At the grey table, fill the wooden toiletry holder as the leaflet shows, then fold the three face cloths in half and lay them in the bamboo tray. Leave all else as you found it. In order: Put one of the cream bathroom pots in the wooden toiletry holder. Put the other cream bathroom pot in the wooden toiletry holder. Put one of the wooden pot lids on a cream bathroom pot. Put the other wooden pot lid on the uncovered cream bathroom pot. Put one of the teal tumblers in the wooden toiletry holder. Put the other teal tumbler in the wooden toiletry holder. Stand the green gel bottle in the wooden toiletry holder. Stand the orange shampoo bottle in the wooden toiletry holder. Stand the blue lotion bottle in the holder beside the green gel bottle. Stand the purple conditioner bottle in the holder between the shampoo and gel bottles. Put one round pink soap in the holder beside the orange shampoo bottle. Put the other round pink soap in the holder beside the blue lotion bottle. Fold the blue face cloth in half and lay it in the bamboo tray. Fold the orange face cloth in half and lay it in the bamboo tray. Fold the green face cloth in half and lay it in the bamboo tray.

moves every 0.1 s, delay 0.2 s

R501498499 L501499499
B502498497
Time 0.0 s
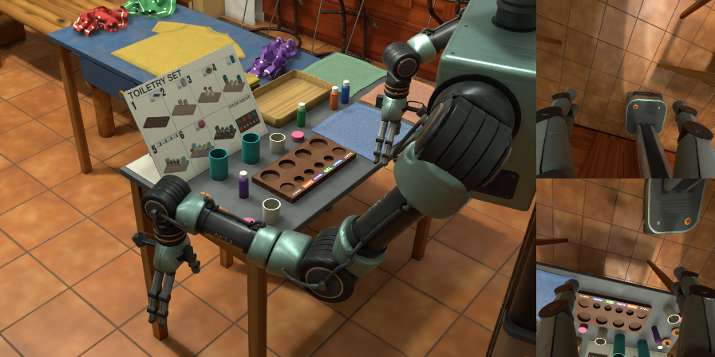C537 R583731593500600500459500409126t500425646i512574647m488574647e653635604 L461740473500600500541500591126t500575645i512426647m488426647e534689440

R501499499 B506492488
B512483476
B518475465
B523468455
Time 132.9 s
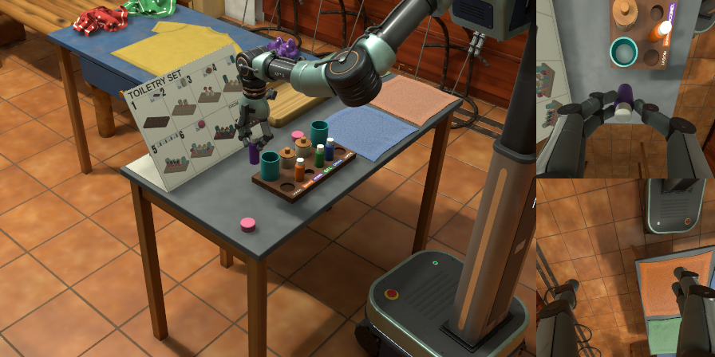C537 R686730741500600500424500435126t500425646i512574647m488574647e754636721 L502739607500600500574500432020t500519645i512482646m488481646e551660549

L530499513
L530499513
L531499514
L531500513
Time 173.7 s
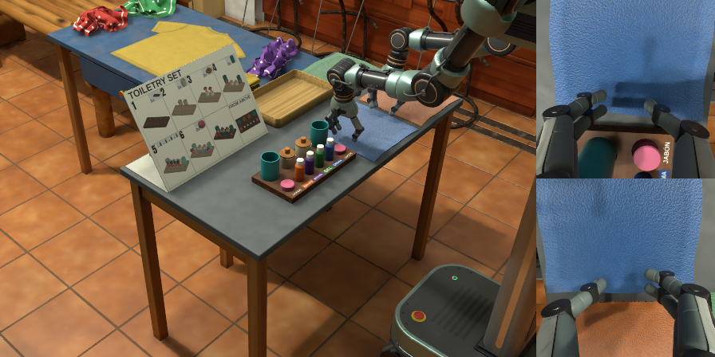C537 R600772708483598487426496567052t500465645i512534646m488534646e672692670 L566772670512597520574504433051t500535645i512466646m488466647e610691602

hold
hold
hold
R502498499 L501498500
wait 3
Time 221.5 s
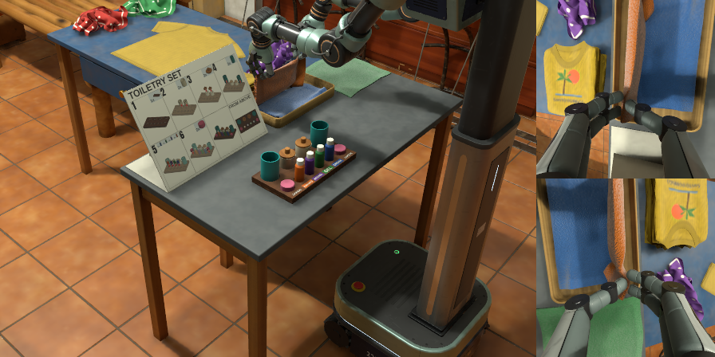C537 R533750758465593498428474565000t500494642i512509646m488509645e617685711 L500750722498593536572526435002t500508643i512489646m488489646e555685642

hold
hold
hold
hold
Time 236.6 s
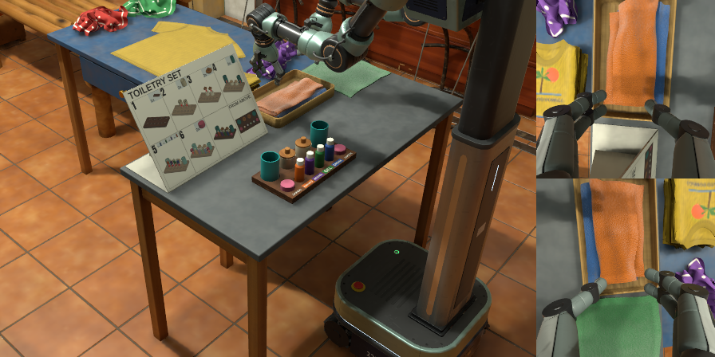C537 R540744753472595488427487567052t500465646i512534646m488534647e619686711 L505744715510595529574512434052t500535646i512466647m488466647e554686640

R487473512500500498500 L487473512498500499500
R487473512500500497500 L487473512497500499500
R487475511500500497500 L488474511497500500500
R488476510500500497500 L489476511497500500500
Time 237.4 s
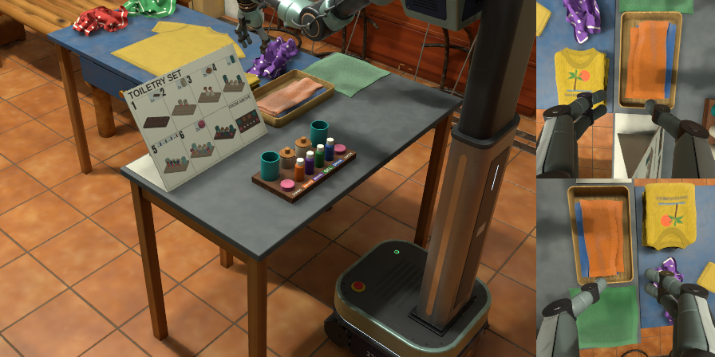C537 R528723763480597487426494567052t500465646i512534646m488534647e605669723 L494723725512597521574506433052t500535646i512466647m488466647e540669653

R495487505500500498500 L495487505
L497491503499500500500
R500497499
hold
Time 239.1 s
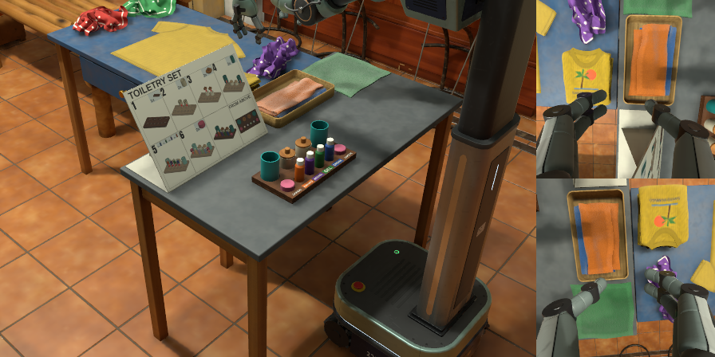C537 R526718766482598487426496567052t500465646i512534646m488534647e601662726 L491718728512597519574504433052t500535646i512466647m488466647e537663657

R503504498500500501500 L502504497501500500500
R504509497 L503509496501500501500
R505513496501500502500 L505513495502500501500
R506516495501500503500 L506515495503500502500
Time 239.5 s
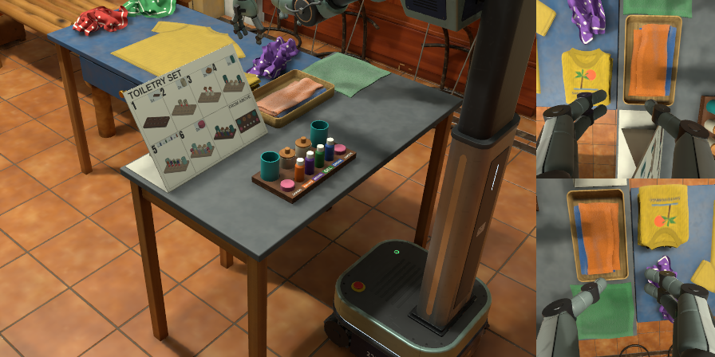C537 R526720765481597487426495567052t500465646i512534646m488534647e602664726 L492720727512597519574505433052t500535646i512466647m488466647e538665656

R507519494501500503500 L505518494503500502500
R507520494502500503500 L506521493503500502500
R507522494502500503500 L506523493503500502500
R507524494501500503500 L507525493503500502500
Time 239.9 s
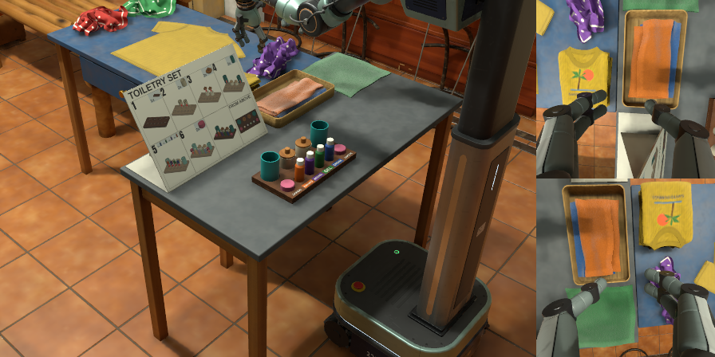C537 R528727764478597488426491567052t500465646i512534646m488534647e606671722 L493727726510597523574509433052t500535646i512466647m488466647e542672652

R508525494501500503500 L507525493503500502500
R508526493502500504500 L507526492503500502500
R508527493502500504500 L507525492503500502500
R507526494502500503500 L506525493503500502500
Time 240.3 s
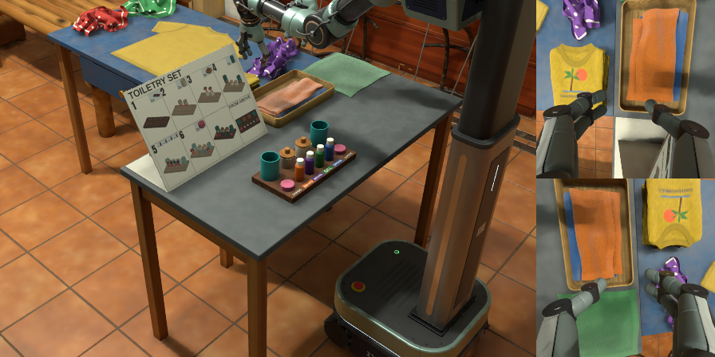C537 R531739761474596490427487567052t500465646i512534646m488534647e611677719 L496739723507596527573514433052t500535646i512466647m488466647e546678647

R507526494502500502500 L506526494502500502500
R506526495502500502500 L506526494502500502500
R505523496502500501500 L505523495502500502500
R505521496502500501500 L505522495501500502500
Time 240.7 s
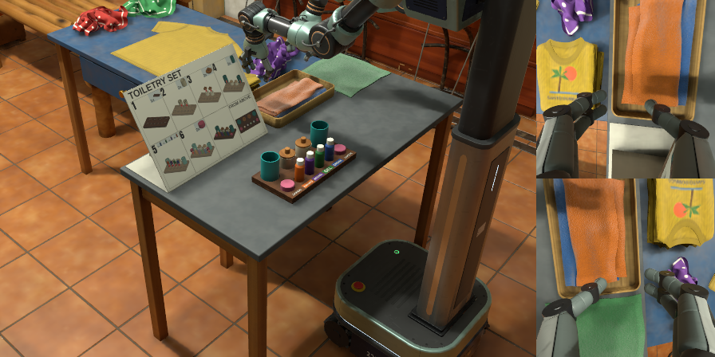C537 R533752759469595493428481566052t500465646i512534646m488534647e614681716 L498752720504595531573519434052t500535646i512466647m488466647e549682644

R505520495 L505520496501500502500
R505519495501500501500 L505518496501500502500
R504514497502500501500 L504515497
R504512497 L504512497500500501500
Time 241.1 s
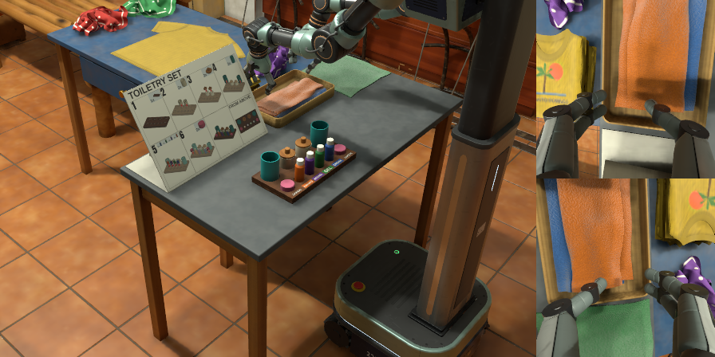C537 R535760758468595495428479566052t500465646i512534646m488534647e615682715 L500760719502595532572521434052t500535646i512466647m488466647e551683643

R502505498 L502505498
L502501499500500501500
hold
L501499499
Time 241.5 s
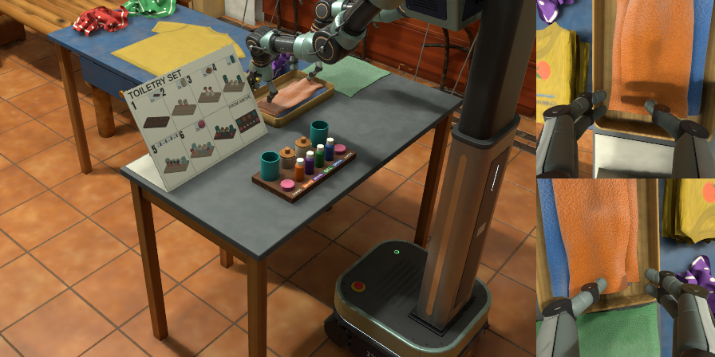C537 R536765757468595496428478566052t500465646i512534646m488534647e616682715 L500765718500595532572522434052t500535646i512466647m488466647e551683643

R501499499
hold
hold
hold
hold
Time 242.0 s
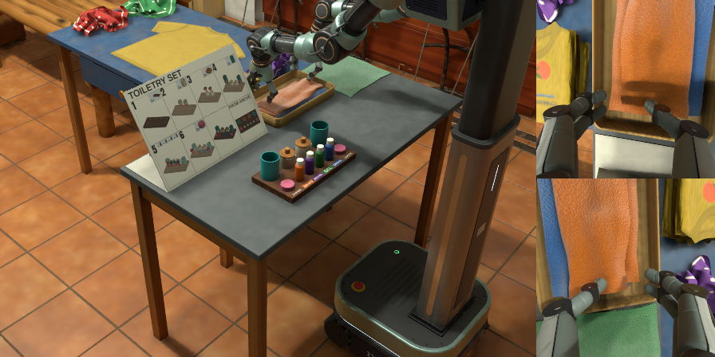C537 R536765757468595496428478566052t500465646i512534646m488534647e616682715 L500765718500595532572523434052t500535646i512466647m488466647e551684643

hold
R500498500 L500498500
hold
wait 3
R503500498501500501500t500509500i500492500m500491500 L503500498501500500500t500491500i500509500m500509500
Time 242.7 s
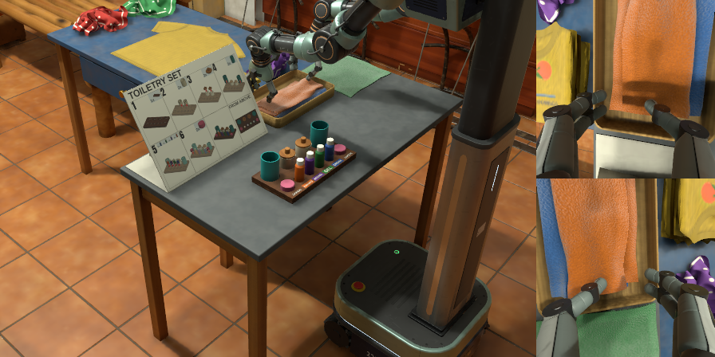C537 R535765757468595496428478566052t500465646i512534646m488534647e615682715 L500765718500595532572523434052t500535646i512466647m488466647e551683643

R504502496502500502500t500512500i500488500m500487500 L504501497502500501500t500487500i500512500m500512500
R504503495502500503500t500512500i500488500m500487500 L505503496502500502500t500487500i500512500m500513500
R505503495502500503500t500504499i500497500m500497499 L505503495502500503500t500496499i500503499m500504499
R505503495503500502500t500511497i500492498m500492497 L506504495502500503500t500489497i500509498m500509498
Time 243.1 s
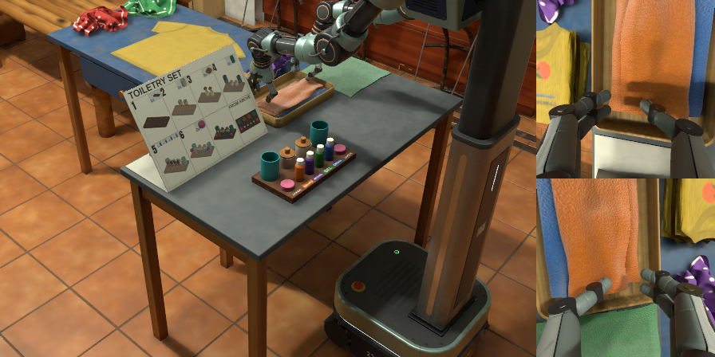C537 R536766756465594499429474565029t500476646i512523647m488522647e618684713 L502766717498594535572525435029t500523646i512477647m488477647e553685641

R505504494503500502500t500503499i500499500m500497499 L506504496503500503500t500497499i500502499m500502499
R505504495502500503500t500508498i500494499m500493499 L505503496t500492498i500506499m500506499
R504502497502500502500t500497501i500500501m500501501 L504503496502500501500t500503501i500499501m500499501
R503501498
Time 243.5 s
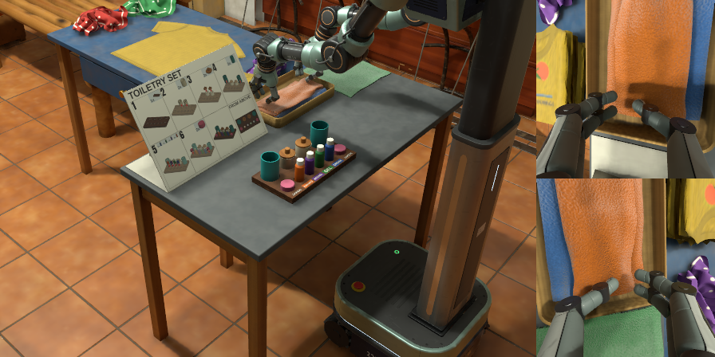C537 R538768754462592502429470564020t500482644i512520646m488518646e621688709 L503768716495593537571530436020t500518644i512481646m488481646e557688638

hold
Rt500498501 Lt500502501
hold
hold
hold
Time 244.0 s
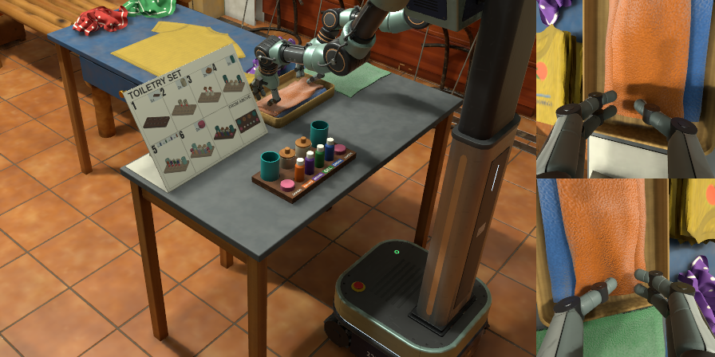C537 R538768754462592503430469564024t500479645i512520647m488519646e622688708 L504768716495592539570531436024t500521646i512480646m488481647e558689637

R500499499 L501499499
R500500499 L501500500
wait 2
R501500500 L501500499
hold
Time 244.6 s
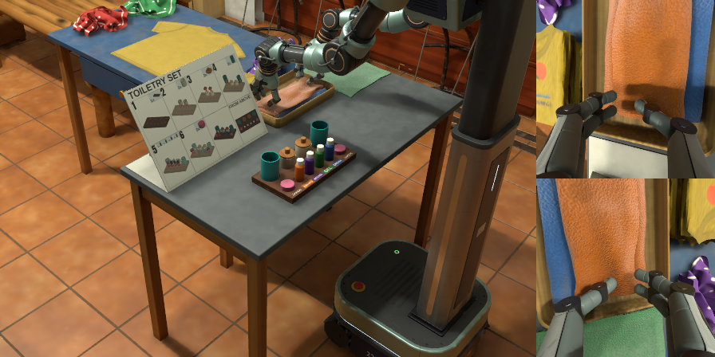C537 R538769754462592503430469564024t500479645i512520647m488519646e622688708 L503768716495592538570531436024t500521646i512480646m488480647e557689637

R500500499 L500500500
hold
hold
L501500499
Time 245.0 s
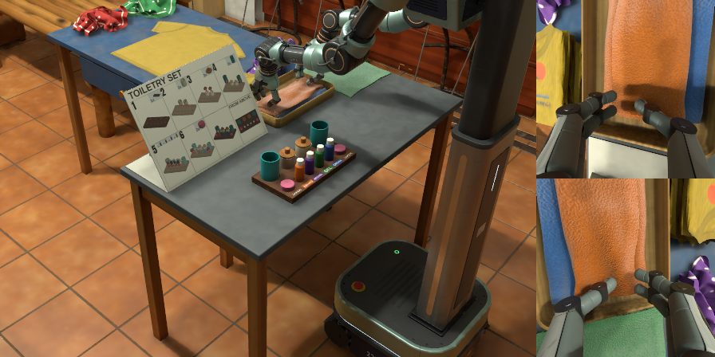C537 R538769754462592503430469564024t500479645i512520647m488519646e621688708 L503769716495592539570531436024t500521646i512480646m488480647e557688638

R501499499
hold
hold
R501500500 L501500500
L501501500
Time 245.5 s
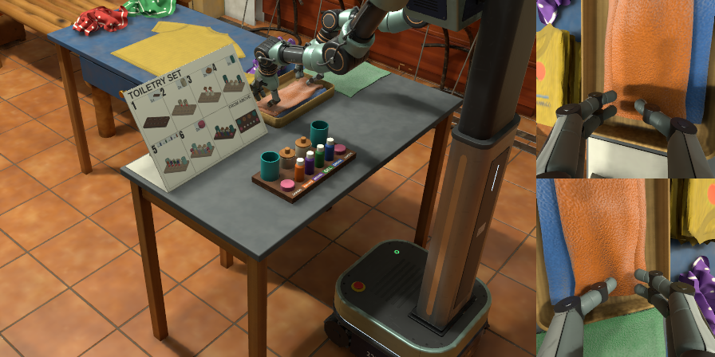C537 R538769754462592503430469564024t500479645i512520647m488519646e621688708 L503769716495592538570531436024t500521646i512480646m488480647e557688638

R500501500 L501501499
R500501499 L501501499
R501501499 L501501499
R501501499 L500501500
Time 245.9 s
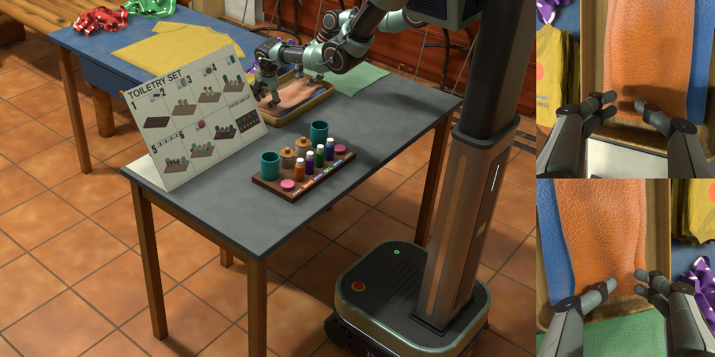C537 R538770754462592502429469564024t500479645i512520647m488519646e621687709 L503770716495592539570531436024t500521646i512480646m488480647e557688638

R501501500 L500501499
R501501500 L500501499
R501502499 L501501499
R501502499 L501501500
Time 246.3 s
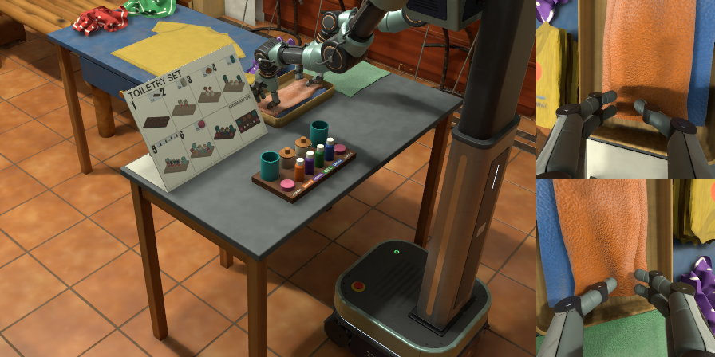C537 R538771754462592503430469564024t500479645i512520647m488519646e621687709 L503771716495592538570531436024t500521646i512480646m488480647e556688638

R501499499 L501499499
hold
hold
Lt500501500
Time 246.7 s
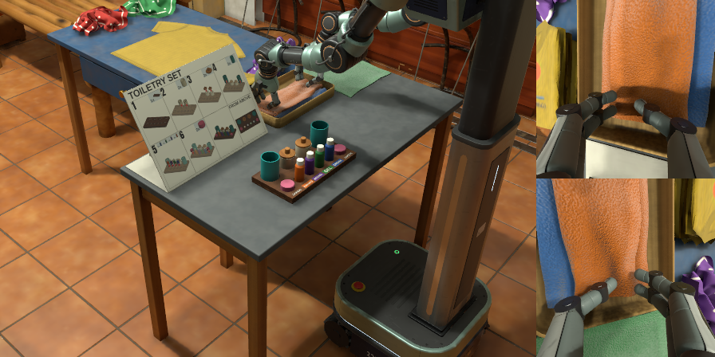C537 R538771754462592503430469564023t500479645i512520647m488519646e621687709 L503771716495592538570531436023t500521645i512480646m488480647e556688638

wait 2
L500499500
R499499500 L499499501
R498499501 L498499501
R498499502t500499501 L498499501
R498499503 L498499502
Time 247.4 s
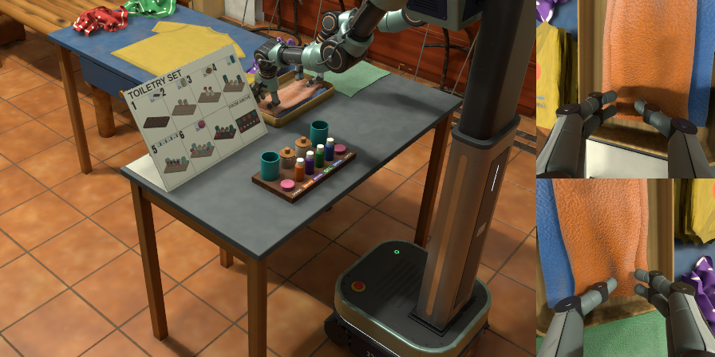C537 R538771754462592502429469564023t500479645i512520647m488519646e620687710 L503771717495592539570531436024t500521645i512480646m488480647e555687639

R498499502 L498499502
R498499502 L499499502
R498499502 L498499502
R498499502
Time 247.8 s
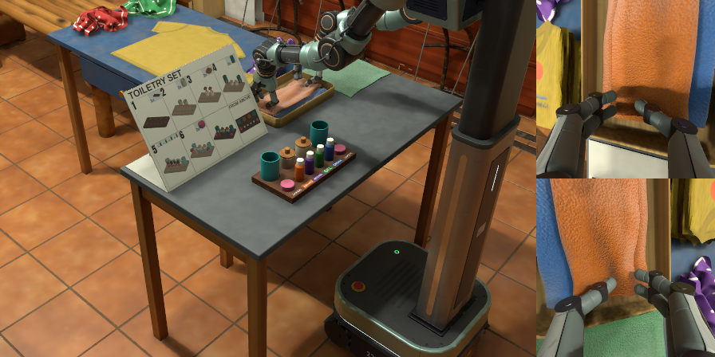C537 R536771755462592502429469564024t500478646i512520647m488519646e619685711 L502771717495592538570531436024t500521645i512480646m488480647e554686640

L499499500
Rt500500499 L500499500
hold
hold
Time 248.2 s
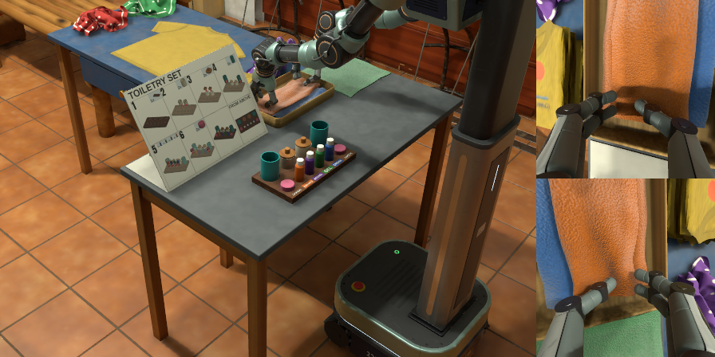C537 R535771756462592502429469564024t500478646i512520647m488519646e618684712 L501771718495592538570531436024t500521645i512480646m488480647e553685641

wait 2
Lt500500501
hold
R502495499 L501495499
R502492498499500500500t500495500i500505500m500506500 L502492498499500499500t500504500i500496500m500496500
R503489497498500499500t500485500i500513500m500514500 L504489497t500514499i500488500m500487500
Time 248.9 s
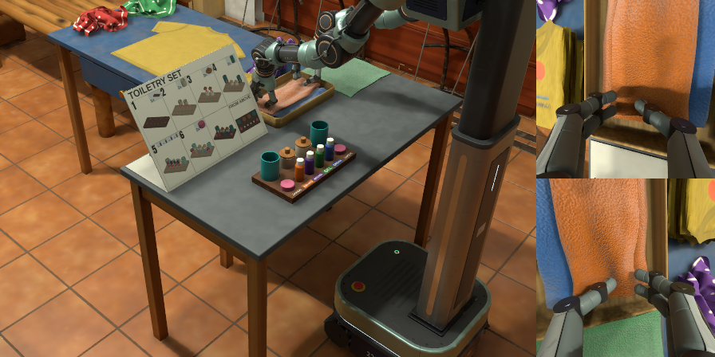C537 R536770756462592502429469564024t500478645i512520647m488520646e618685712 L501770718495592538571531436024t500522646i512480646m488480647e553686640

R504488496497500499500i500513500 L506488496498500498500t500515499i500487500m500486500
R507490493497500498500t500491500i500510500 L509490492498500497500t500510499
R511493491497500497500m500504500 L511493490498500497500t500503500
R512495489497500497500 L513496488497500497500
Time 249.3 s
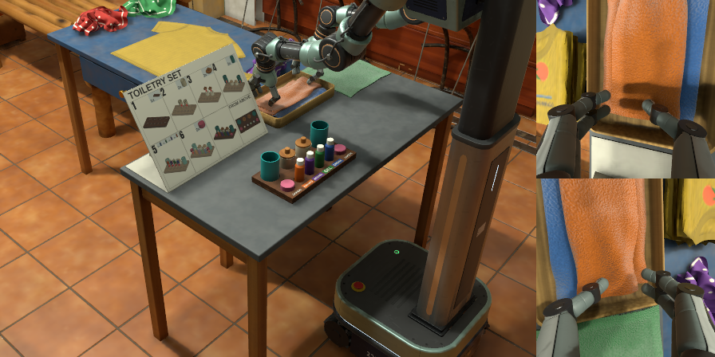C537 R537767754464593499429473565050t500465645i512532647m488532646e620687710 L503766717498593536571527435050t500535645i512468647m488468647e556687639

R513497488497500497500 L513497489497500497500i500499500
R512499489497500498500 L513499489498500497500
R511502489497500498500 L512501489498500497500
R508506492499500498500 L509505492498500498500
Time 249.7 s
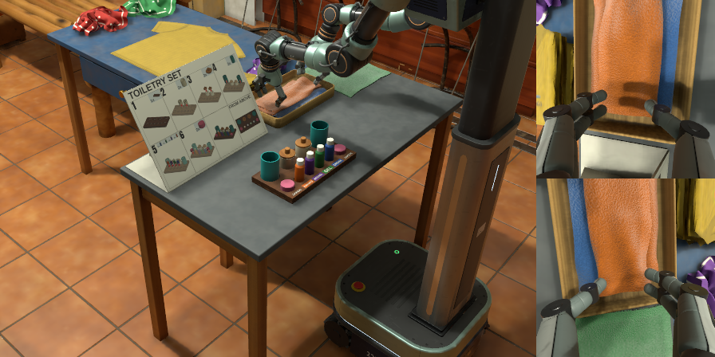C537 R543766750467594495428479566052t500465645i512534647m488533646e623689706 L509766712502595533573521435052t500535646i512467647m488466647e560690636

R505509495500500498500 L506510495498500500500
R503510497 L504511496
R502507499500500499500 L502508498
R502504499 L501504499
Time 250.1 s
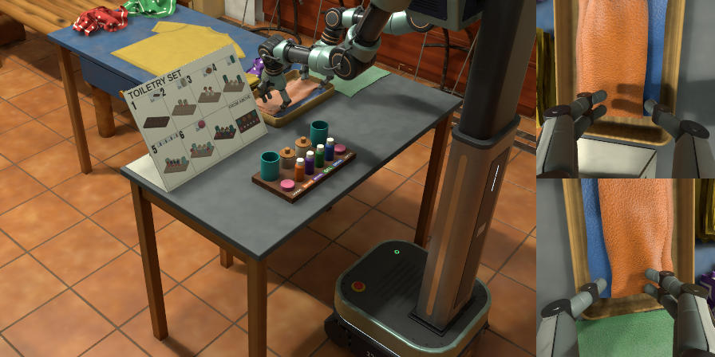C537 R545769747470595494428481566052t500465645i512534647m488533646e624690705 L512769709503595530573519434052t500535646i512466647m488466647e561691635

hold
hold
hold
L501500499
R500500499
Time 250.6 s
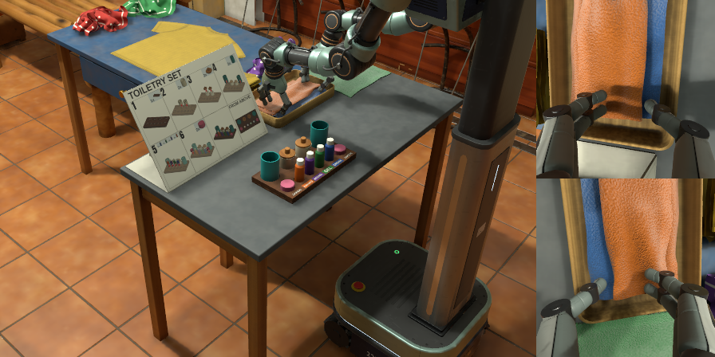C537 R545771747470595494427482566052t500465645i512534647m488533646e624690706 L512771709503595530573519434052t500535646i512466647m488466647e561691635

R500501499 L501501499
R501501500 L500501499
R501501500 L500501499
R501501500 L501501499
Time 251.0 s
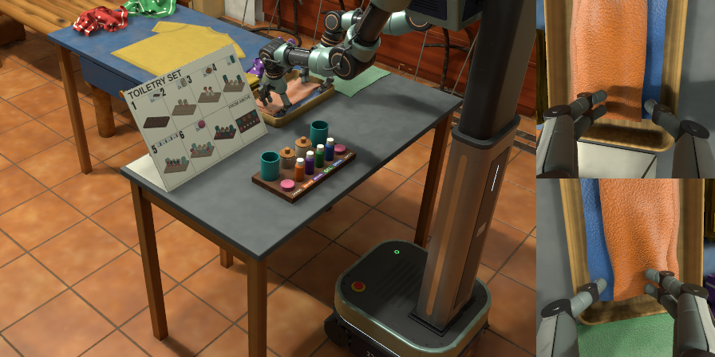C537 R545771747471595494427482566052t500465645i512534647m488533646e623689706 L512771709503595530573519434052t500535646i512466647m488466647e561691635

R501501499 L501502499
R501501499
R501502499 L501501500
L501501500
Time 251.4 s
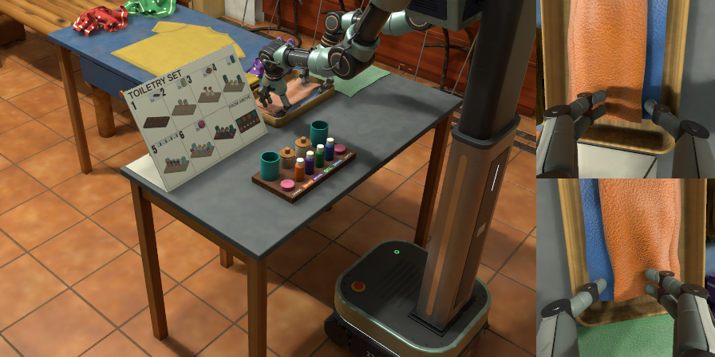C537 R545772747470595494427482566052t500465645i512534647m488533646e623689706 L512772709503595530573519434052t500535646i512466647m488466647e561691635

R501501500 L501501500
R500502500 L501501499
Rm500501500 L501501499
R501500499 L501501499499500500500
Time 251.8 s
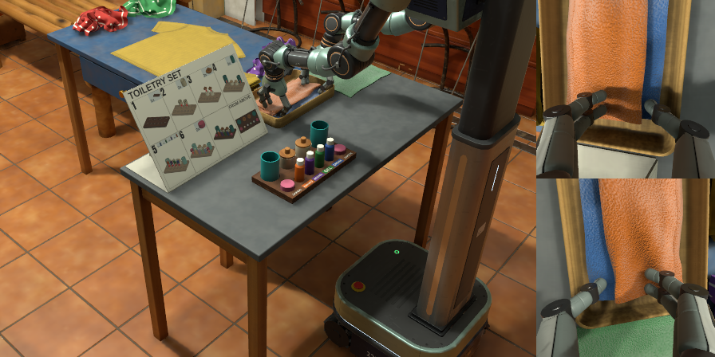C537 R545773747470595494427482566052t500465645i512534647m488534646e623689707 L512773709503595530573519434052t500535646i512466647m488466647e560690635

hold
Rt500500501
Rm500500501 Lt500501500
Rt500498501i500502500m500502501 L500500500t500503500i500498500m500498500
R500500500t500497500m500503501 L499500500t500504500
R499500501t500494500i500504500m500505500 L499500501t500506500i500496500m500496500
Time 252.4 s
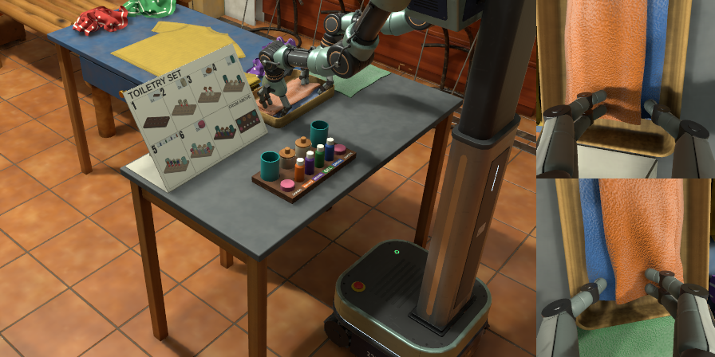C537 R545773747470595494427482566052t500465646i512534647m488534647e623689707 L512773709503596529573518434052t500535645i512466647m488466647e560690636

R498500501m500505500 L499500501500500499500t500506500m500495500
R498500501t500493500i500504500m500507500 L499500501t500508500i500495500m500493500
R499501501499500499500t500493500m500506500 L499500501t500507500m500493500
Rm500506500 L499500500t500506500
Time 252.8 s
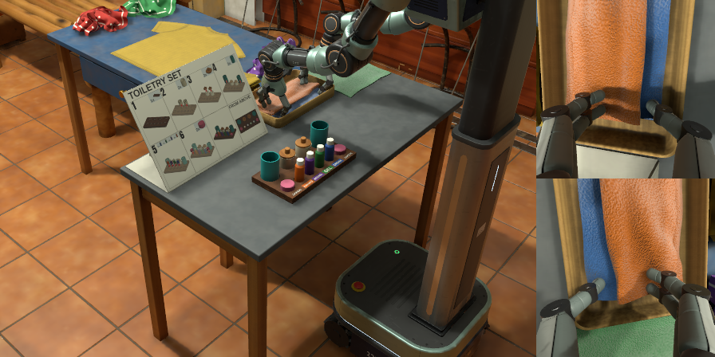C537 R544773748470595494427482566059t500461646i512537647m488538647e622688708 L511773710504596529573517434059t500539645i512463647m488463646e558689637

Rt500495500 Lt500505500m500496500
R501500499i500501500
hold
Rm500501500 Lm500499500
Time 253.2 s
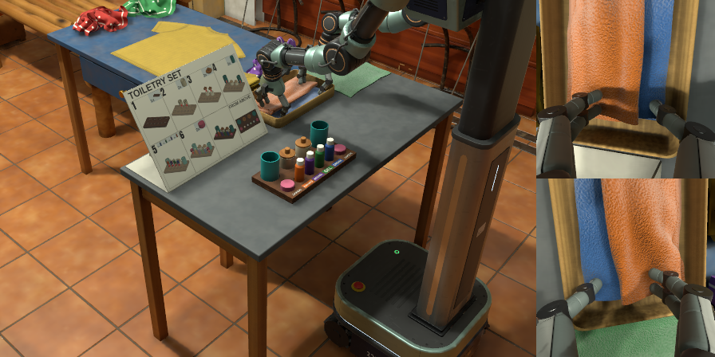C537 R544773748471596493427483566066t500458645i512539647m488542647e621687709 L510774710504596529573517434066t500542645i512460647m488458646e558689637

L501500499t500503501
Lm500500501
Rt500498500m500499500 Lt500502501
Lm500501500
R502497499 L501497499
R502492499t500499500m500499499 L501491499500500499500t500502500
R501486500499500501500 L501485500t500501500m500501500
R500480501m500499500 L499480500501501499500t500499500
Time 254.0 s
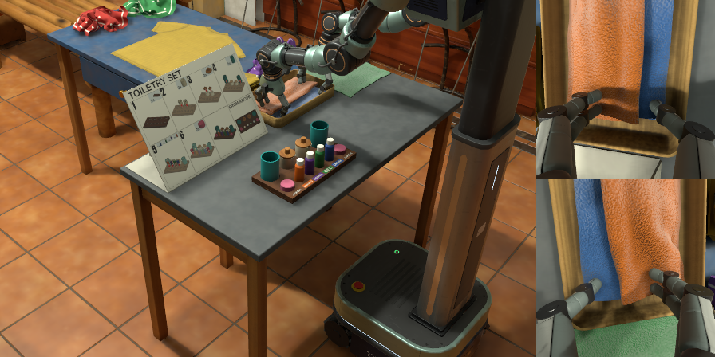C537 R544773748471596493427483566066t500457645i512539647m488542647e621688709 L510773710504596529573517434066t500543646i512460647m488459647e558689637

R500477502498500500500t500505500i500495500m500495500 L499477501501501499500t500496500i500505500m500505500
R498474502498499500500m500495501 L497474502500500498500t500495500m500505500
R496472504t500505500i500495500m500495500 L495472504500500498500t500495500i500505500m500505500
R494471505499500500500t500505500m500496500 L493471507t500495500i500503500m500504500
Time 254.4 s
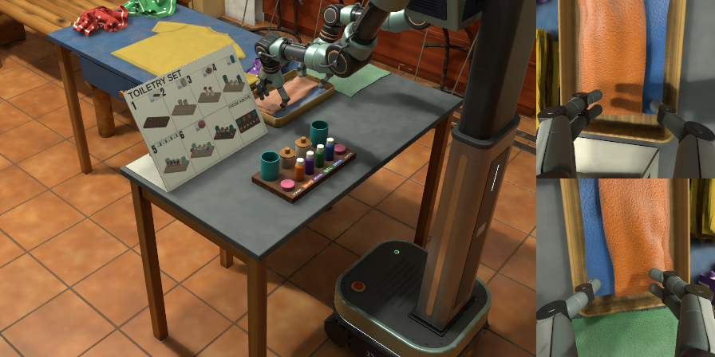C537 R544764749471595491427484567062t500459645i512538647m488539646e623689708 L510764710506595530573516433063t500542646i512462647m488461647e559690636

R492470507t500505500i500497500m500497500 L492470508500500499500t500498500m500502500
R491469508499500499500t500503500i500499500 L491469509499500499500t500493498i500506499m500506499
R492469508t500504500i500496500m500497500 L490469508t500497500i500502500m500502500
R491467508499500499500t500499500i500501500m500500501 L490467509499500499500t500499500i500499500m500499500
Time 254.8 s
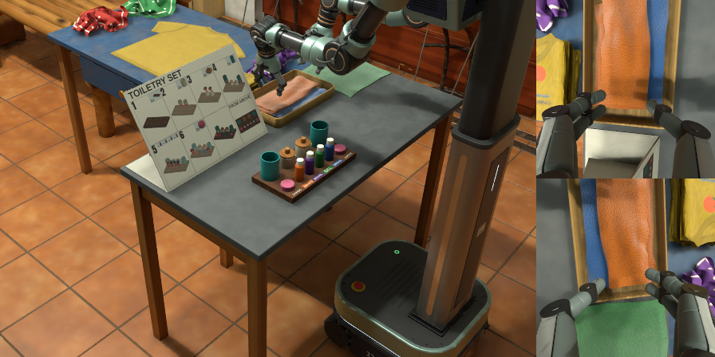C537 R541752752471595489427485567052t500465645i512534647m488534646e620687710 L507752714508595530573514433054t500537646i512466647m488465647e556687639

R491469508499500498500t500499500i500501500m500501500 L490469509m500498500
R489469510499500498500m500501500 L489470510498500499500i500498500
R488471510499500498500 L488471511497500499500
R489474511500500497500 L488474511497500499500
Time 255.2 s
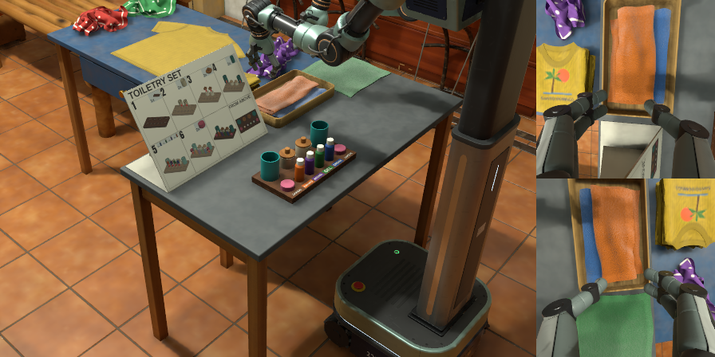C537 R536739756473596488427488567052t500465645i512534647m488534647e614682714 L502739718509596528573512433051t500535645i512466646m488466646e550682644

R488475511500500497500 L488475511497500500500
R489477510500500497500 L489476510497500500500
R490479509500500497500 L490478510497500499500
R491480508500500497500 L491481509497500499500
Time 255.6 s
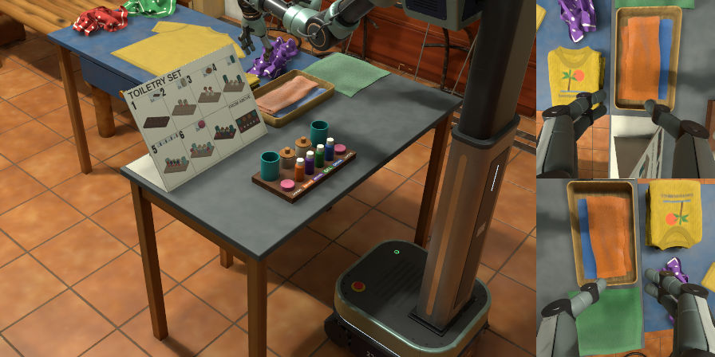C537 R531728761477597487426491567052t500465645i512534647m488534647e607673721 L496728723510597523574508433052t500535645i512466646m488466646e544673651

R492482507500500497500 L492483507498500500500
R493486506 L494485506498500500500
R496490503500500499500 L497490504
L499494501
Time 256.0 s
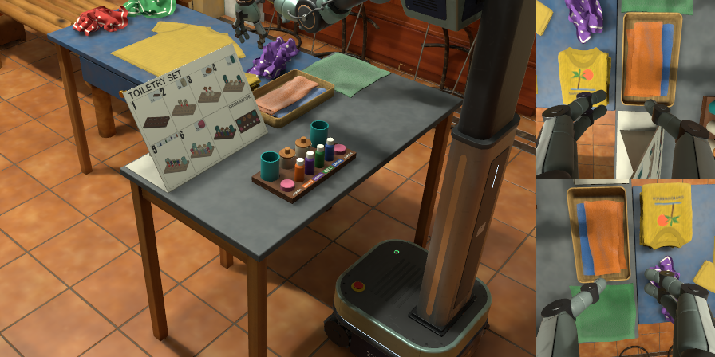C537 R527720765482598487426495567052t500465645i512534647m488534647e602664726 L492720727511597519574505433052t500535645i512466646m488466646e538664656

R502498499
hold
hold
R501499499
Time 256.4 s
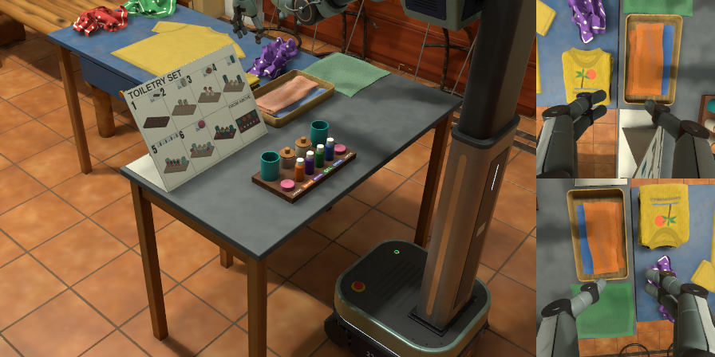C537 R526719765482598487426495567052t500465645i512534647m488534647e601663726 L491718728511598518574504432052t500535645i512466646m488466646e537663657

hold
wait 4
R502499498 L502499498
hold
R502499499
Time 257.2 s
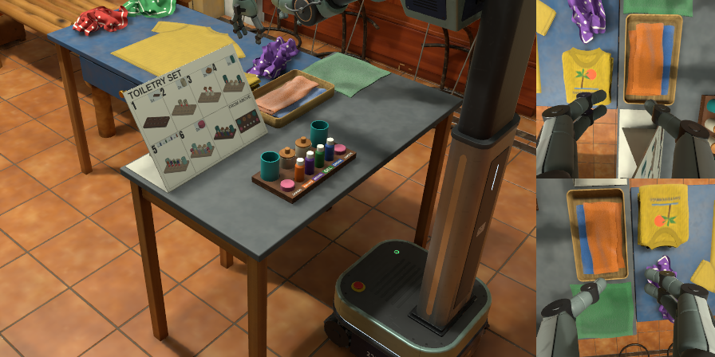C537 R526719765482598487426495567052t500465645i512534647m488534647e601663726 L491718728511598519574504432052t500535645i512466646m488466646e538663657

hold
hold
B498497500
B491488500
B481476501
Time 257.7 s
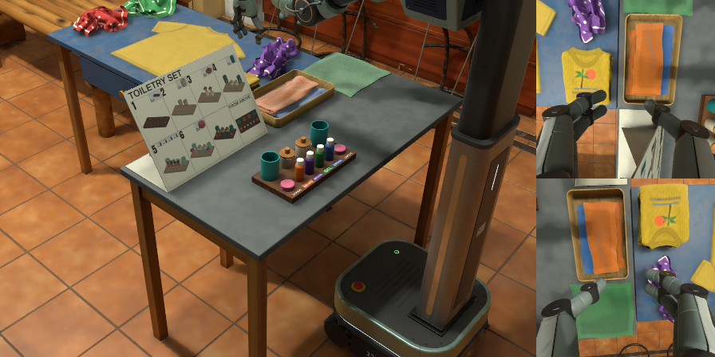C537 R526719766482598487426495567052t500465645i512534647m488534647e602663726 L491719728512598519574504432052t500535645i512466646m488466646e538663657

B472465501
B467457501
B465455500
B467458500
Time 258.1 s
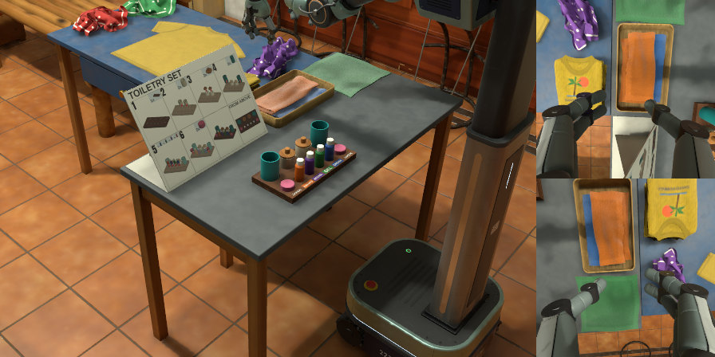C537 R543719768483598487426495567052t500465645i512534647m488534647e619664729 L508719730512598519574504433052t500535645i512466646m488466646e556664659

B472465501
B481475501
B490487500
B498493500
